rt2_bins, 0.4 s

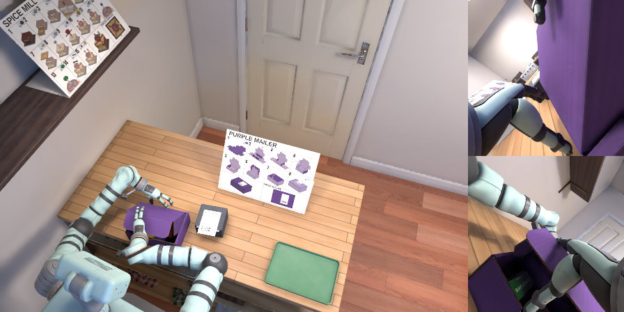R 401 172 1024, 39 25 -89, 75 48 46, 81, tips 7 -13 101, 21 118 84, 3 115 98. L 555 196 956, 3 -26 -96, -13 96 -26, 81, tips 14 10 103, 25 -79 107, 4 -90 105. Base. Camera -77 -545 2446, 54 30 -79, 46 -89 -3

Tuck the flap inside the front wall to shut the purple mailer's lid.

0 108 126 124 114 148 127 0 129 128 129 128 128 129 127 127 129 128 128 128 128 128 128 6 127 128 128 126 127 128 128 128 128 128 128 128
